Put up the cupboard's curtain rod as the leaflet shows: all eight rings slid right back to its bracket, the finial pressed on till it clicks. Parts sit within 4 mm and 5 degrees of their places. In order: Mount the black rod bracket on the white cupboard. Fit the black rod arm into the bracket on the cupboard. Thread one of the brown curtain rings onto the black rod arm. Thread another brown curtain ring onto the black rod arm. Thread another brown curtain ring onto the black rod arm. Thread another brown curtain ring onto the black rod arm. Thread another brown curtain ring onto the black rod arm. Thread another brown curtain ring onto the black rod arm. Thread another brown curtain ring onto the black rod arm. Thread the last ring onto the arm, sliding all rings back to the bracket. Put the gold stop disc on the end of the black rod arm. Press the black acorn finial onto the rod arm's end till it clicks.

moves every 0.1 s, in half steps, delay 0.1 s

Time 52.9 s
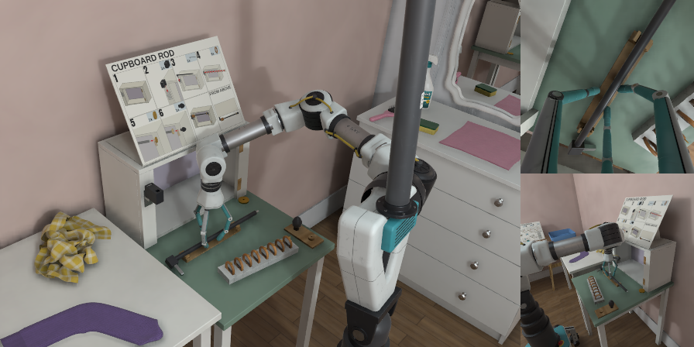C533 R477775577500600500573500431041t500478701i525514699m474515700e555669606

Rt500507499
Rt500506500
Rt500506499
Rt500507499
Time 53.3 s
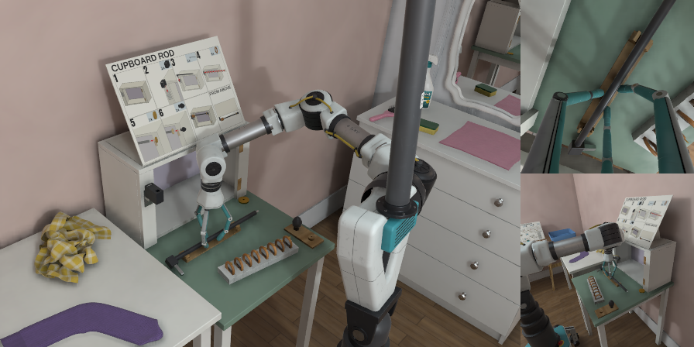C533 R477775577500600500573500431035t500487700i525514699m474515700e555669606

Rt500507499
hold
Rt500505498m501499500
Rt500505498i500498500m501498499
Ri500497499m501497499
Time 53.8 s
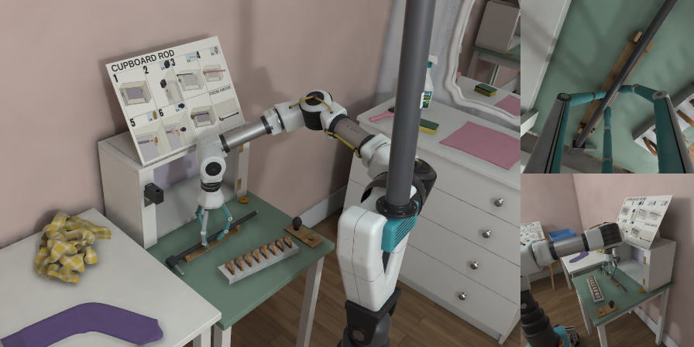C533 R477775577500600500573500431033t500491700i525516700m475515700e555669606

R501496497i499496499m501496499
R501494497i499495499m501495499
hold
R501492497
